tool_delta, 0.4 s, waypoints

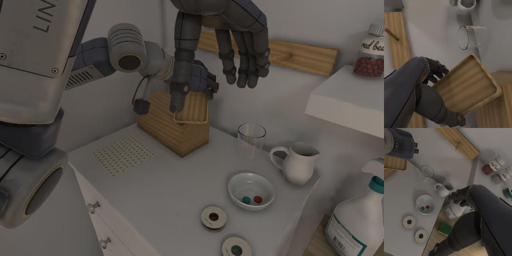R 23 115 286, 0 100 0, 68 0 73, 96, tips 15 -12 123, 21 106 124, 4 106 125, -13 107 122, -28 104 102. L -1 251 585, 3 65 76, -100 -3 7, 85, tips 16 2 125, 21 -98 126, 4 -98 125, -12 -93 122, -28 -94 107. Camera 453, 0 52 85, 100 0 0

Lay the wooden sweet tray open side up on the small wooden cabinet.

R500500500500500500500 L475539541490527480485t500480501i499515502m500507500r500501500l500498500
